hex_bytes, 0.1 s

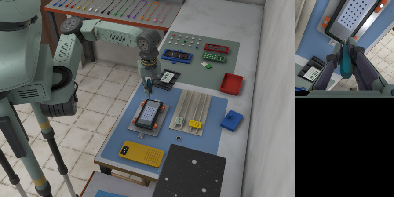R 0 820 923, 0 100 0, -96 1 -26, 12. Base. Camera 926, -1 69 73, 100 1 0

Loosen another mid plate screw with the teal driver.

80A8037FD7FB803A8FFF4800800800
